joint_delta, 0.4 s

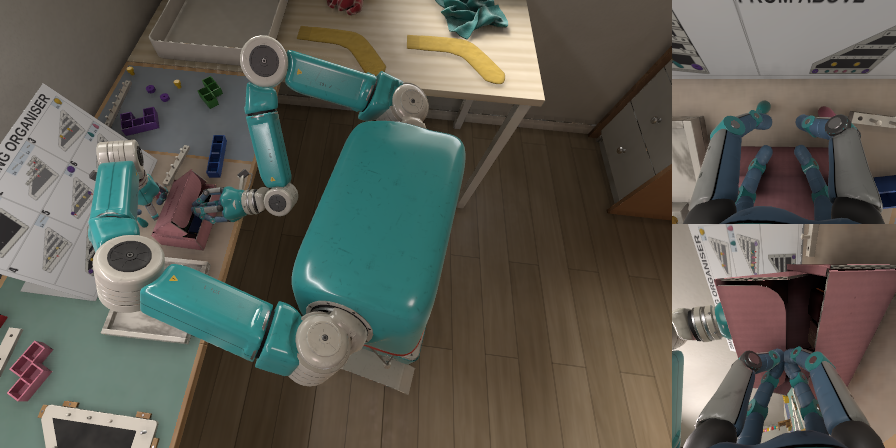R joints 121 17 -114 122 17 -91 5, 470 47 848, 92 33 -20, -38 64 -67, 4, tips 0 -8 124, 8 0 124, 0 9 124, -8 0 124. L joints 111 28 -98 63 -76 73 22, 612 73 817, 20 4 -98, 82 -55 15, 41, tips 0 26 123, 26 0 123, 0 -28 124, -26 0 123. Torso joints 261. Base. Camera 15 337 1602, 15 -43 -89, -94 -33 0

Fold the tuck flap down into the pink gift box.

R505501507510517502498496t500514491i480500486m500479484r521500484 L499501499504499497504502t500500500i500500500m500498500r499500500 B500500500
